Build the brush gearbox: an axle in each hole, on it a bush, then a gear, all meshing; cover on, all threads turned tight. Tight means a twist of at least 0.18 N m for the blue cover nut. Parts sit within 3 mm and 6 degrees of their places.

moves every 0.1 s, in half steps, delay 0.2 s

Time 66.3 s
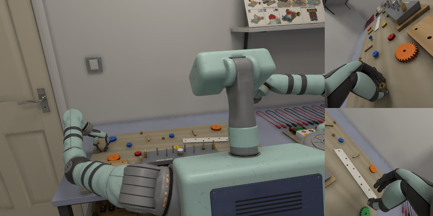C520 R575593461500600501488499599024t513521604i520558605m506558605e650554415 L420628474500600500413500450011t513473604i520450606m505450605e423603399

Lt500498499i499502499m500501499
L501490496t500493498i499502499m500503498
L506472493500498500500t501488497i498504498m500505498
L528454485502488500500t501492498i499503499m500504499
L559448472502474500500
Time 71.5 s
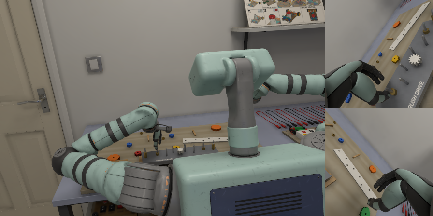C520 R575593461500600501488499599024t513521604i520558605m506558605e650554415 L486608448498600503485503401025t513480604i520443605m505443605e418591395

L514516599500484500500e555530557
R500496500 L512536597500486500500
L513544593500486498500
L514544591502484498500
L514548591502484498500
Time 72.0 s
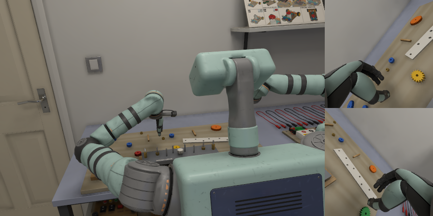C520 R575593461500600500488500599024t513521604i520558605m506558605e650554415 L489609472499600500499500400025t513479604i520442605m505442605e430591409

L512550586502486498500
L508546561502490500500
L505538534
L501520513
L498504502
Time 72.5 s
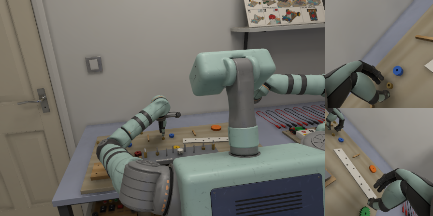C520 R575593461500600500488500599024t513521604i520558605m506558605e650554415 L492621494500600499511499401025t513479604i520442605m505442605e444598418

hold
L500498498
L500500498
L500508498
L500516498t500497500i500502500m500503500
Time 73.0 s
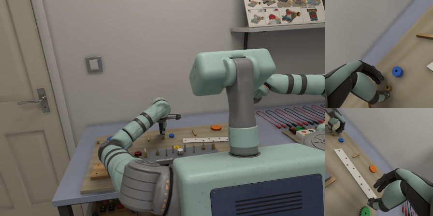C520 R575593461500600500488500599024t513521604i520558605m506558605e650553415 L492623495500600500511500401025t513479604i520442605m505442605e445600419

L500522498t500495500i500504500m500505500
L498520498i500504500m500505500
L498510498t500496500i500504500m500505500
Lt500497500i500504500m500505500
Lt500496500i500504500m500505500
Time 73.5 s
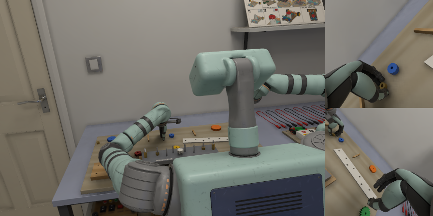C520 R575593461500600500488500599024t513521604i520558605m506558605e650554415 L492628495500600500511500401016t513475604i520446605m505447605e445603418

Lt500496500i500505500m500506499
Lt500498500i500505500m500504499
Lt500499500i500502500m500502499
Lt500495498i500501499m500503498
L499498496t501491497i499502498m500505498
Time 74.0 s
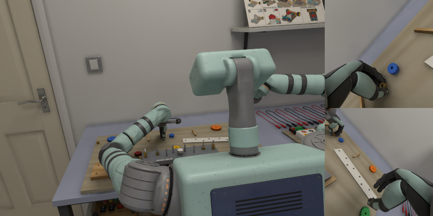C520 R575593461500600500488500599024t513521604i520558605m506558605e650554415 L492628495499600500511500401010t513473605i520451606m506450606e445603418

L499482494t501489496i499504498m499506497
L499464485m499506498
L500452459
L501446429
L500450412
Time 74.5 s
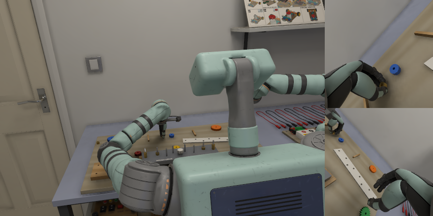C520 R575593461500600500488500599024t513521604i520558605m506558605e650554415 L492624493500600500511500401007t513471604i520451605m505452605e445601418

L499456406
L500462404498498500500
L502462402
L502462402
L500464402
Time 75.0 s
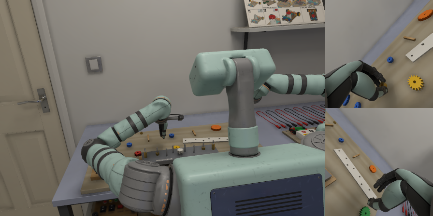C520 R575593461500600500488500599024t513521604i520558605m506558605e650554415 L493612469500600501512501401007t513470604i520451605m505452605e434594412

L500468402e474452478
L501478406
L501498435
L499514465
L499512485
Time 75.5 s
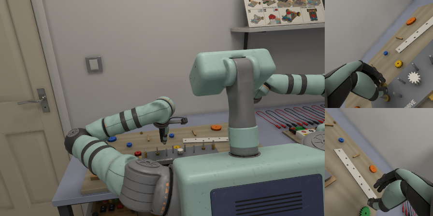C520 R575593461500600500488500599024t513521604i520558605m506558605e650554415 L493606444500600501512501401007t513470604i520451605m505452605e425580406

hold
hold
hold
L509500498508500502500t500492498i499506498
L515506497513500505500
L511510498511500504500
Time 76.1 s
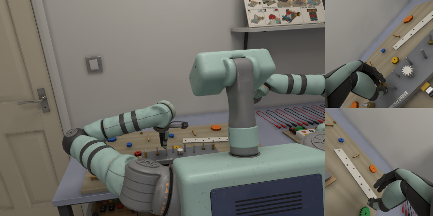C520 R575593461500600500488500599024t513521604i520558605m506558605e650554415 L493608441500600500512500401007t513470604i520451605m505452605e424579404

L504510499
L499506496
L499500496
hold
hold
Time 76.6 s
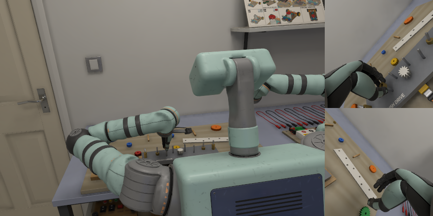C520 R575593461500600500488500599024t513521604i520558605m506558605e650554415 L495611442497600507512508401007t513471604i520452605m505452605e426581406

L500504500496500499500
L500514500492500498500
L500524500
L500530500498500502500t501493498i499503499m500503499e502538502
L500526498t500498500i500501500m500501500
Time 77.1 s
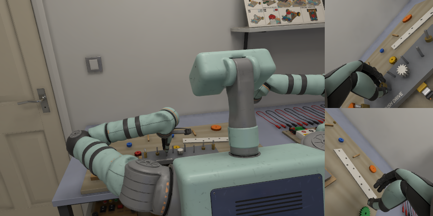C520 R575593461500600500488500599024t513521604i520558605m506558605e650554415 L495613442498600504512504401007t512471604i520452605m505452605e426582406

L500516498t500501500i500499500m500499500
L500506498t500501500i500499500
Lt500502500i500498500m500498500
Lt500503500i500497500m500498500
L500496498t500507500i500494500m500493499
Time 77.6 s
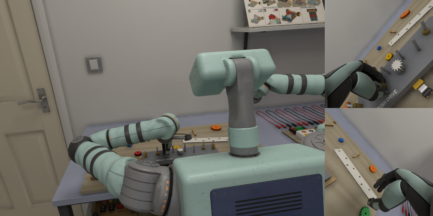C520 R575593461500600500488500599024t513521604i520558605m506558605e650554415 L495619442497600503512504401010t512472604i520450605m505450606e426588406

L500480498t501509500i500494500m500492499
L498456502t501508500m500494500
L490432518500500498500t500502500
L482424539
L472450566498500500500e500510500
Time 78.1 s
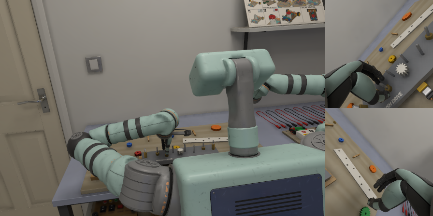C520 R575593461500600500488500599024t513521604i520558605m506558605e650554415 L495612443497600503512503401026t513481604i520443605m505442605e426584407

L461484586e505546505
L457510595500500500500
L457522595500500498500
L458524593
L458524591
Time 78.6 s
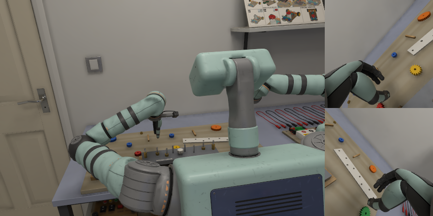C520 R575593461500600500488500599024t513521604i520558605m506558605e650554415 L485606464499600501512501401025t512480604i520443605m505442605e427587407

L458524591502500500500
L458526593
L459526596502500500500
L460526594
L460530592502500500500
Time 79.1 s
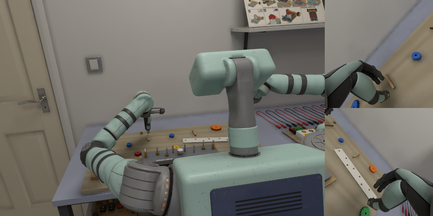C520 R575593461500600500489500599024t513521604i520558605m506558605e650554415 L473613490500600500512500401025t512480604i520443605m505442605e433596411

L461532586
L473532562
L484530536
L493516515
L498504502502500500500
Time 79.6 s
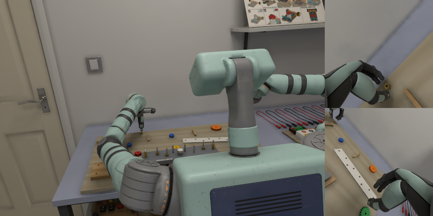C520 R575593461500600500488500599024t513521604i520558605m506558605e650554415 L463622512500600499512499401025t512480604i520443605m505442605e445596419

hold
hold
L500508498
L500518498t500498500i500502500m500503500
L498520498t500496500i500504500m500505500
L499518496t500496500i500504500m500505499
